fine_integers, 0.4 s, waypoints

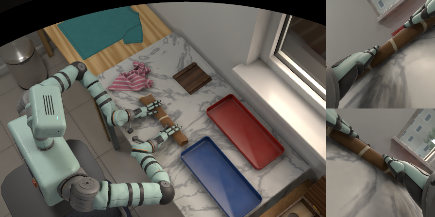R 536 -73 -18, 45 18 -87, 89 -9 44, 25, tips 46 88 63, 22 121 81, 4 130 84. L 537 69 -19, 45 -18 -87, -89 -10 -44, 26, tips 48 -87 63, 23 -121 80, 4 -130 83. Base. Camera 102 -799 1694, 26 44 -86, 82 -57 -4
53559,-7265,-1766,20732,19865,6952,2547,4612,8753,6251,2247,12072,8075,382,13047,8366,53728,6884,-1891,-20844,19749,-6994,2631,4765,-8694,6255,2281,-12137,8029,359,-13033,8346,0,0,0

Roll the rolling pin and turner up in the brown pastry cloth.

59486,-7346,-1421,20793,19898,6918,2408,4644,8716,6251,2246,12003,8196,367,12831,8657,59665,6905,-1526,-20890,19785,-6976,2513,4703,-8744,6273,2249,-12035,8068,357,-12817,8663,-14,4,1
